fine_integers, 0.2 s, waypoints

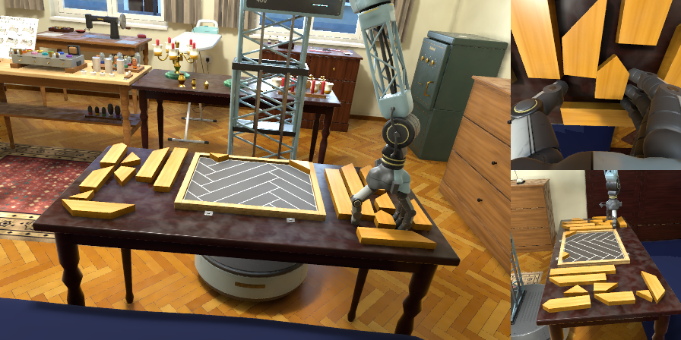R 692 344 24, 1 0 -100, -1 100 0, 101, tips 0 -63 176, 30 62 178, 0 61 178, -30 62 178. Camera 1653 -26 612, -90 0 -43, -4 100 8
69209,34414,2420,-193,31365,-30,10143,0,-6331,17598,3034,6207,17844,0,6142,17838,-3034,6173,17804

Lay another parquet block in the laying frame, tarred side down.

69269,34399,2427,-198,31367,-37,8790,0,-5361,17597,3034,5605,17843,0,5491,17838,-3034,5467,17803
